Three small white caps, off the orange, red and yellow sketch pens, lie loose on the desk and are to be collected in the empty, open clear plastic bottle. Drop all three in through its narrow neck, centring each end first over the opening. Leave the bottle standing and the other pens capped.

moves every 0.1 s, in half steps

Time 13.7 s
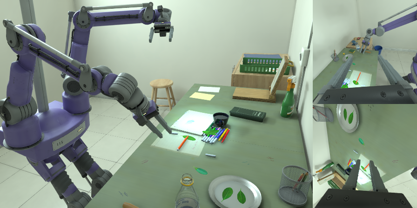C523 R499610441548584524413549502027e381521464 L498539529488536407401500512080e404513563

R494528602466458496500
R497526602469460493500
R500526602469460491500
R501528600468460489500
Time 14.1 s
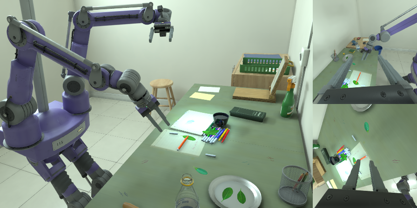C523 R499616464547587517422550463027e378518471 L498539529488536407401500512080e404513563

R500530599466462491500
R500530596465464492500
R502530595462466492500
R503532591462466495500
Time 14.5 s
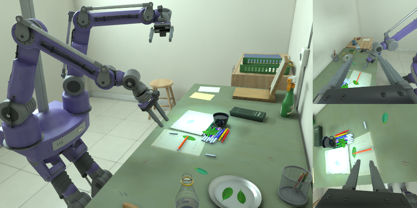C523 R499623485550587506440539430027e379518478 L498539529488536407401500512080e404513563

R505534589462466497500
R503538588462466500500
R503540585462468503500
R505542575466470505500
